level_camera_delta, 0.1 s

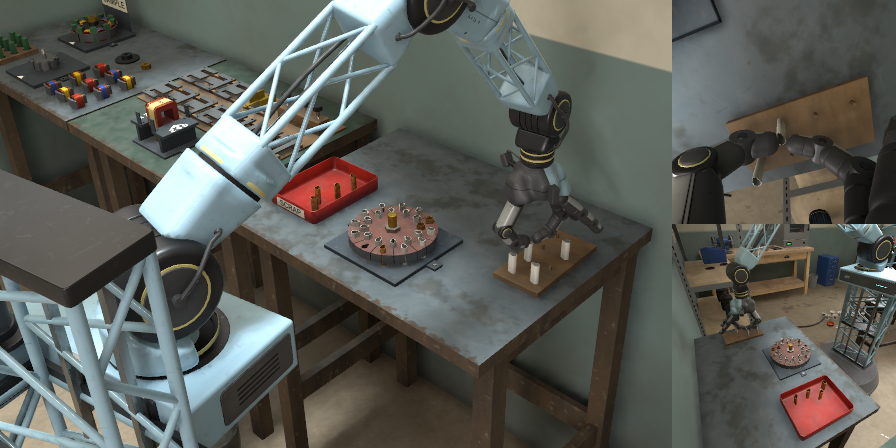R 310 941 1349, 0 100 0, 93 0 38, 8, tips 0 -18 158, 30 120 161, 0 13 160, -30 125 157. Camera 1814, -4 54 84, 100 7 0

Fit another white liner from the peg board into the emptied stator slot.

R500500500500500500492t500504499i500504496m500495500r500500500
